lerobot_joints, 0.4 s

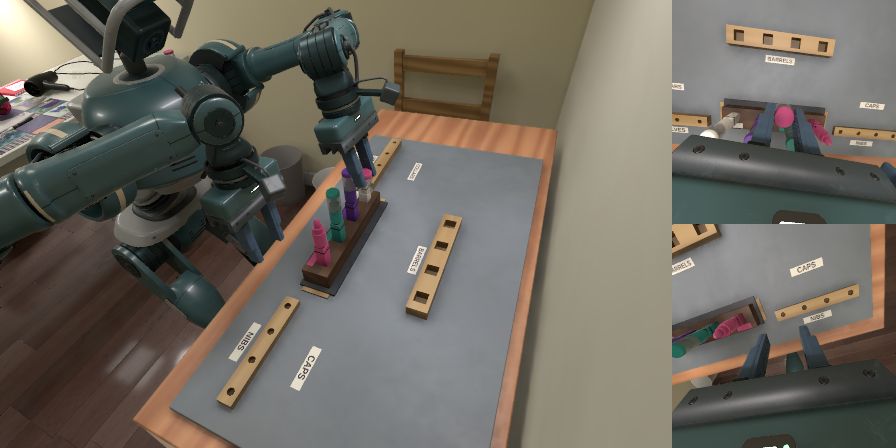R joints 123 48 -102 106 -71 94 62, 435 -207 199, 10 -1 -100, -10 -100 0, 41. L joints 108 10 -85 78 92 -95 -119, 515 -9 206, 26 -2 -97, -12 -99 -1, 24. Torso joints 292. Base. Camera 752 -512 604, -39 63 -67, 89 43 -11
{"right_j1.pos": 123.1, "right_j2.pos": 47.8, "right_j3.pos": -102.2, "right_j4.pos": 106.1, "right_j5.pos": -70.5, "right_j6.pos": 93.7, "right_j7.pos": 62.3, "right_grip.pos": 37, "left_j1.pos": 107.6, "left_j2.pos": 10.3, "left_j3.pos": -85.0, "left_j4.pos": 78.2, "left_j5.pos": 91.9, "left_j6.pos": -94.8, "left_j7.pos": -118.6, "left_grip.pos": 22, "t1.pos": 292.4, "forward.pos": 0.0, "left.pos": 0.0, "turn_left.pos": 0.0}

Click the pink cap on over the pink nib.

{"right_j1.pos": 124.3, "right_j2.pos": 59.8, "right_j3.pos": -104.3, "right_j4.pos": 103.6, "right_j5.pos": -70.5, "right_j6.pos": 101.1, "right_j7.pos": 48.7, "right_grip.pos": 37, "left_j1.pos": 109.0, "left_j2.pos": -0.2, "left_j3.pos": -82.6, "left_j4.pos": 76.3, "left_j5.pos": 93.7, "left_j6.pos": -94.8, "left_j7.pos": -117.2, "left_grip.pos": 13, "t1.pos": 291.6, "forward.pos": -0.1, "left.pos": 0.1, "turn_left.pos": 0.0}
